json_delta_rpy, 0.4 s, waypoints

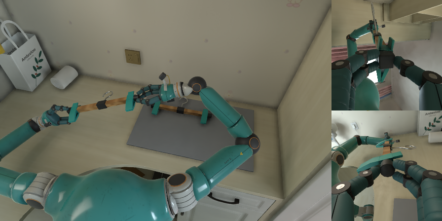R 444 -61 316, -2 96 -29, 98 -3 -17, 20, tips 0 -20 145, 12 18 146, -12 17 147. L 440 270 214, 1 -88 48, 2 48 88, 21, tips 0 19 145, 12 -19 146, -12 -19 146. Base. Camera -222 -209 987, 67 5 -74, 6 -100 -1

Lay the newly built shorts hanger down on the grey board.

{"right": {"position": {"x": 0.5, "y": -23.8, "z": 31.1}, "rotation": {"roll": -15.0, "pitch": -0.2, "yaw": 1.3}, "grip": 0.46, "thumb": {"thumb_x": 0.0, "thumb_y": -19.8, "thumb_z": 0.2}, "index": {"index_x": 0.0, "index_y": 20.6, "index_z": 0.4}, "middle": {"middle_x": 0.0, "middle_y": 22.2, "middle_z": -0.9}}, "left": {"position": {"x": 4.6, "y": -16.5, "z": -2.6}, "rotation": {"roll": 1.0, "pitch": -0.9, "yaw": -1.0}, "grip": 0.04, "thumb": {"thumb_x": 0.0, "thumb_y": -26.0, "thumb_z": -13.1}, "index": {"index_x": 0.0, "index_y": 18.5, "index_z": -6.2}, "middle": {"middle_x": 0.0, "middle_y": 17.8, "middle_z": -6.0}}, "base": {"forward": -0.1, "left": -0.1, "turn_left": 0.0}}
